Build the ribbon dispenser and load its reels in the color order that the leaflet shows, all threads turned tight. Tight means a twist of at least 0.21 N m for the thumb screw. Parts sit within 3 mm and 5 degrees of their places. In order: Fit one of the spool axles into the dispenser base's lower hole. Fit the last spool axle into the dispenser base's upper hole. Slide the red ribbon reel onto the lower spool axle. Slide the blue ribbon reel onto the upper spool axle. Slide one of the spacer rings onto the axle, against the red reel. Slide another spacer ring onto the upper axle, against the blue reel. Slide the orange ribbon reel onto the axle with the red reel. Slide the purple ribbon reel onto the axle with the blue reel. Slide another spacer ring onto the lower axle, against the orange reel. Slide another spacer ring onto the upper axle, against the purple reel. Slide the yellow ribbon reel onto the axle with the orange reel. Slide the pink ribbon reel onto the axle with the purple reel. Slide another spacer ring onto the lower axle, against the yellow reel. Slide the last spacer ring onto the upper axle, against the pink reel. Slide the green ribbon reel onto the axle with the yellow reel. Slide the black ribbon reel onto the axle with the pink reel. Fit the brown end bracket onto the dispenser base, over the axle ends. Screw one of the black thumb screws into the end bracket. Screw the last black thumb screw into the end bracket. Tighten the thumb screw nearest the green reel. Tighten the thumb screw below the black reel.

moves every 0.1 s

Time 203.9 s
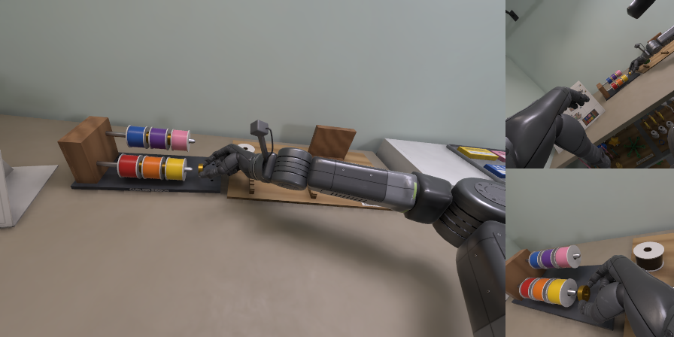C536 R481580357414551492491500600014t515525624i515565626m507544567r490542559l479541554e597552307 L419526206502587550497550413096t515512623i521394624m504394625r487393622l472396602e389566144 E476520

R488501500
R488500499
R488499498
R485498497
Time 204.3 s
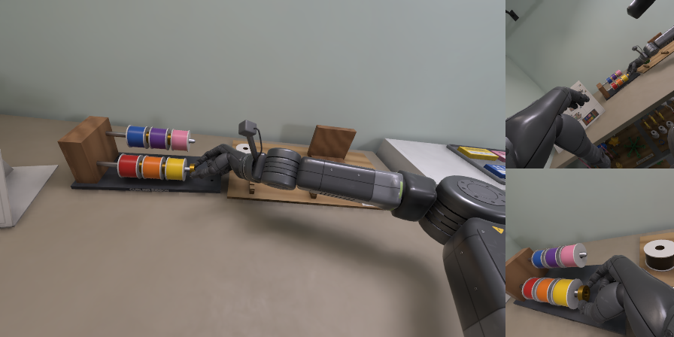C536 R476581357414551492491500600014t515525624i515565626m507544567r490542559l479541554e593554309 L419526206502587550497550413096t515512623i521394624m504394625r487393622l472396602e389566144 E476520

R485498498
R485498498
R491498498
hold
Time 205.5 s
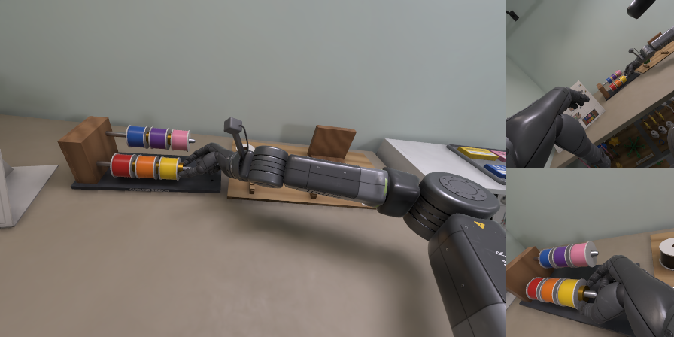C536 R469580356414550492491500600017t515523624i515567626m507544567r490542559l479541554e588555311 L419526206502587550497550413096t515512623i521394624m504394625r487393622l472396602e389566144 E476520

R501499499t500497500i500503500
R504498499t500492500i500510500m500500502r500500502l500500502e503495499
R511497500t500488500i500514499r500498503l500500503
R520496501t500484500i500516499m500500506r500499504
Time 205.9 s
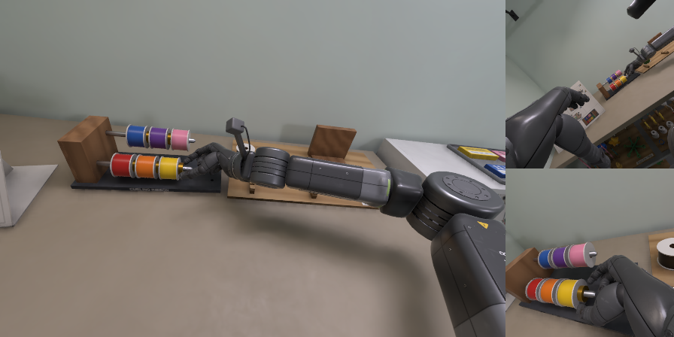C536 R471580356414550492491500600029t515516624i515576626m507544568r490542561l479541556e590553311 L419526206502587550497550413096t515512623i521394624m504394625r487393622l472396602e389566144 E476520

R529495502500500499500t500483500i500516499r500498503
R538494501502498497500t500489500i500511500m499500504r500500502l500500502
R548494500504496494500t500496500r500500502
R550495499506494490500m500500501l500499501e532479477
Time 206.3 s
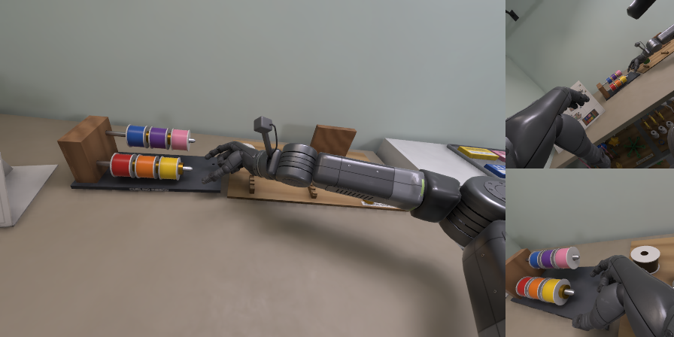C536 R486578356416554492489498599053t515500625i515592625m506544573r491540565l479540558e601550304 L419525206502587550497550413096t515512623i521394624m504394625r487393622l472396602e389566144 E476520

R546495499508493487500m500500501l500499501
R540495498510492485500
R536498498510491484500
R534496498510491484500
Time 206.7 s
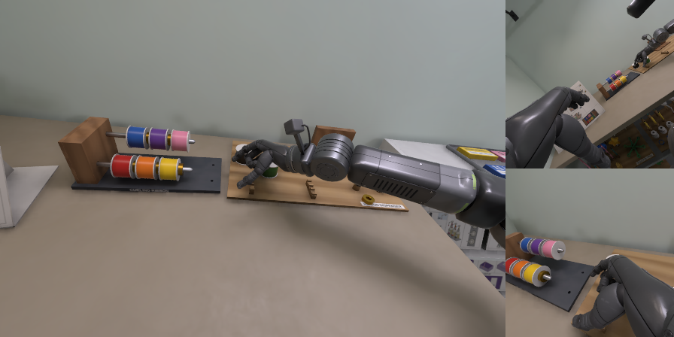C536 R504578356430571492477489597052t515501625i515593625m506544574r491540566l478540559e611545296 L419526206502587550497550413096t515512623i521394624m504394625r487393622l472396602e389567144 E476520

R534496498509491484500
R534496497510491484500
R534497498510491484500
R533497498510491485500
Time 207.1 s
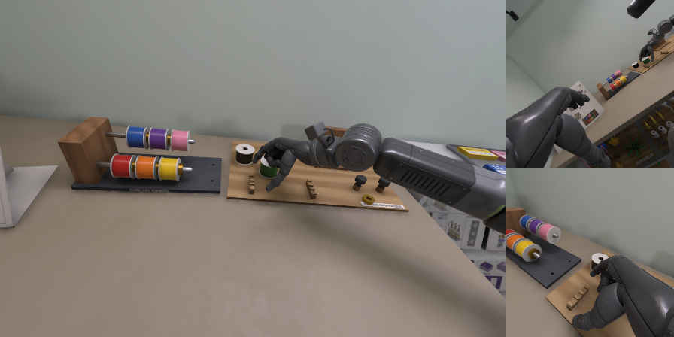C536 R518577355448585495462482591052t515501625i515593625m506544574r491541566l478540559e617545290 L419526206502587550497550413096t515512623i521394624m504394625r487393622l472396602e389567144 E476520

R533498498510492485500
R534498497510492484500
R534497497510492484500
R533497497509491484500
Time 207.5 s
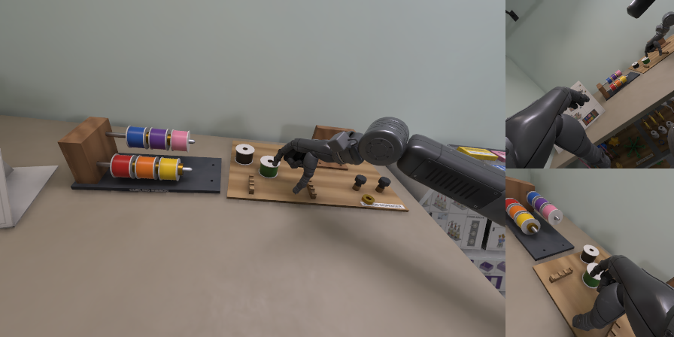C536 R533577355468595503448480583052t515501625i515593625m506544574r491541566l478540559e622547284 L419526206502587550497550413096t515512623i521394624m504394625r487393622l472396602e389567144 E476520

R533498497509491484500
R533498497510492485500
R534499497510492485500
R534499497509492484500
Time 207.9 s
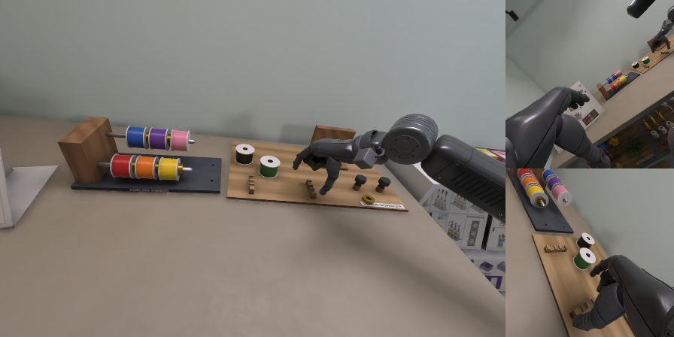C536 R548577354489598514434482573052t515501625i515593625m506544574r491541566l478540559e626550279 L419526206502587550497550413096t515512623i521394624m504394625r487393622l472396602e388567144 E476520

R533499497509492484500
R533499497510492484500
R534499497510491485500
R535499497509491485500
